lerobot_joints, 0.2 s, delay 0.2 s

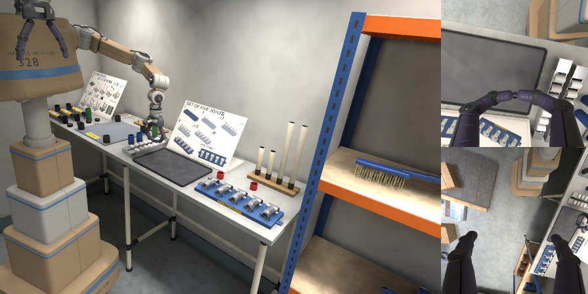R joints 149 12 -121 86 -84 58 61, 361 -187 542, 0 0 -100, 0 100 0, 126, tips 0 -74 146, 0 74 147. L joints 70 30 -89 66 -75 -12 123, 430 297 107, 0 0 -100, -100 3 0, 5, tips 0 12 129, 0 -10 130. Torso joints 697. Base. Camera 1192 -803 670, -32 86 -39, 92 39 10
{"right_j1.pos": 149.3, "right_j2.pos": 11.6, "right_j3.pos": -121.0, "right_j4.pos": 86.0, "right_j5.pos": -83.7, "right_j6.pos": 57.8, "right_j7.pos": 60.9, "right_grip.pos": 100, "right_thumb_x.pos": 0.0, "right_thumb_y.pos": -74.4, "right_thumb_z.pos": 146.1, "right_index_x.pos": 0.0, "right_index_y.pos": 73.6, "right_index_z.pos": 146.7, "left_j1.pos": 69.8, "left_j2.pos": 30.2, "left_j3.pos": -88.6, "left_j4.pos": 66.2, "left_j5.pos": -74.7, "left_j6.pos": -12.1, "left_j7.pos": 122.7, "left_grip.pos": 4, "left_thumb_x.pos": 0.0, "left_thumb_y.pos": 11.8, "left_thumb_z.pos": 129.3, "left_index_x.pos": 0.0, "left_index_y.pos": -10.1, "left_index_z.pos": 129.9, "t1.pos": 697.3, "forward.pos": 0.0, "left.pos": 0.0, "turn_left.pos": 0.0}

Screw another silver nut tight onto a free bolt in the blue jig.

{"right_j1.pos": 149.2, "right_j2.pos": 11.6, "right_j3.pos": -121.2, "right_j4.pos": 85.9, "right_j5.pos": -83.7, "right_j6.pos": 57.8, "right_j7.pos": 60.8, "right_grip.pos": 100, "right_thumb_x.pos": 0.0, "right_thumb_y.pos": -74.4, "right_thumb_z.pos": 146.1, "right_index_x.pos": 0.0, "right_index_y.pos": 73.6, "right_index_z.pos": 146.8, "left_j1.pos": 69.9, "left_j2.pos": 30.2, "left_j3.pos": -88.6, "left_j4.pos": 66.2, "left_j5.pos": -74.7, "left_j6.pos": -12.1, "left_j7.pos": 122.7, "left_grip.pos": 0, "left_thumb_x.pos": 0.0, "left_thumb_y.pos": 7.7, "left_thumb_z.pos": 127.3, "left_index_x.pos": 0.0, "left_index_y.pos": -3.3, "left_index_z.pos": 126.6, "t1.pos": 697.3, "forward.pos": 30.3, "left.pos": -7.4, "turn_left.pos": 0.0}
